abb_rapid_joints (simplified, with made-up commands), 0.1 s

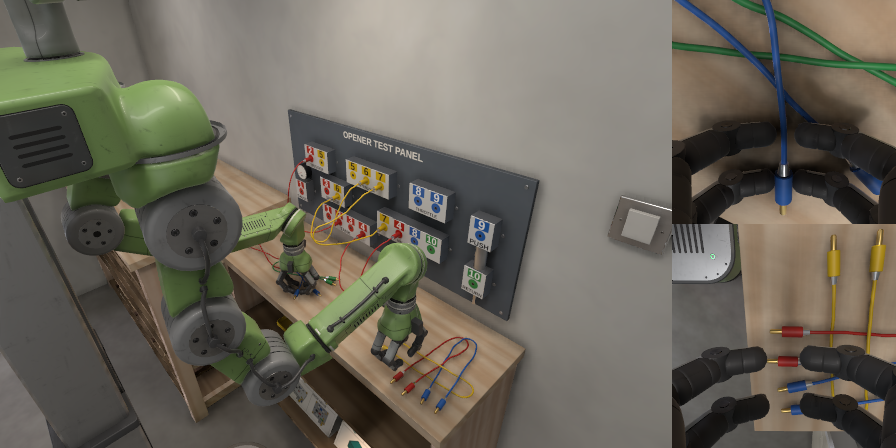R joints 11 -6 19 101 114 155 102, 422 -262 88, -1 0 -100, 100 3 -1, 20, tips 19 -18 130, 18 18 130, -18 18 130, -18 -18 130. L joints -5 -24 68 40 149 101 -81, 455 167 -2, 0 0 -100, 58 -81 0, 11, tips 19 14 131, 18 -13 131, -18 -13 131, -18 14 131. Torso joints 761. Base. Camera -57 -666 805, 54 67 -51, 76 -65 -6
T_ROB_R: MoveAbsJ [10.5,-5.9,19.3,101.5,114.2,154.6,102.2], v10, fine, tool0;
T_ROB_R: g_MoveTo 20.2;
T_ROB_R: Set_thumb [18.6,-18.0,130.4];
T_ROB_R: Set_index [18.4,18.1,130.5];
T_ROB_R: Set_middle [-18.4,18.3,130.4];
T_ROB_R: Set_ring [-18.4,-18.4,130.3];
T_ROB_L: MoveAbsJ [-4.5,-23.8,67.5,40.4,148.7,101.1,-81.4], v10, fine, tool0;
T_ROB_L: g_MoveTo 10.9;
T_ROB_L: Set_thumb [18.6,13.9,130.5];
T_ROB_L: Set_index [18.4,-13.0,130.8];
T_ROB_L: Set_middle [-18.4,-13.3,130.9];
T_ROB_L: Set_ring [-18.4,13.7,130.9];
Set_torso [760.9];
Set_base [0.0,0.0,0.0];

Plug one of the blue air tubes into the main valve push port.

T_ROB_R: g_MoveTo 20.4;
T_ROB_R: Set_thumb [18.6,-17.9,130.4];
T_ROB_R: Set_index [18.4,18.4,130.2];
T_ROB_R: Set_middle [-18.4,18.4,130.5];
T_ROB_R: Set_ring [-18.4,-18.7,130.3];
T_ROB_L: MoveAbsJ [-4.5,-23.7,67.4,40.3,148.7,101.1,-81.4], v10, fine, tool0;
T_ROB_L: g_MoveTo 3.8;
T_ROB_L: Set_thumb [18.6,11.6,130.4];
T_ROB_L: Set_index [18.4,-8.0,130.8];
T_ROB_L: Set_middle [-18.4,-12.3,130.9];
T_ROB_L: Set_ring [-18.4,12.7,130.9];
